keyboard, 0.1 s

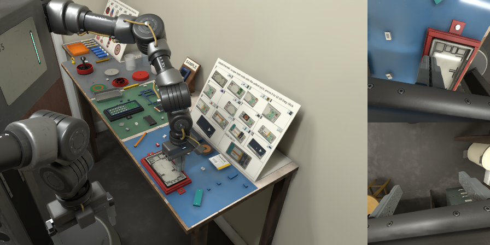R -217 619 414, 0 100 0, 81 0 59, 110. L -11 758 764, 0 100 0, -84 0 -55, 2. Base. Camera 797, 0 60 80, 100 0 0

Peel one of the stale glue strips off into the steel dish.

-
